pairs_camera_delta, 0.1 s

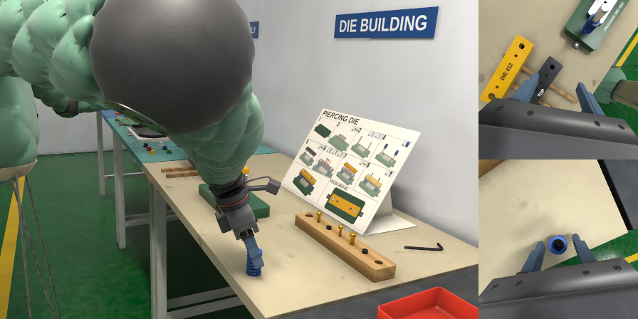R 31 196 863, 33 89 31, 18 26 -95, 54. L -134 -82 1456, 25 97 -3, -70 16 -70, 74. Base. Camera 1315, 4 -96 -26

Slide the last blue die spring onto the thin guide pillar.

R: position x=+0 y=+0 z=+0 | L: position x=-3 y=+10 z=+43 rotation rx=-0.4 ry=+9.2 rz=+2.5 grip=+2 | base forward=+0 left=+0 turn_left=+0.0
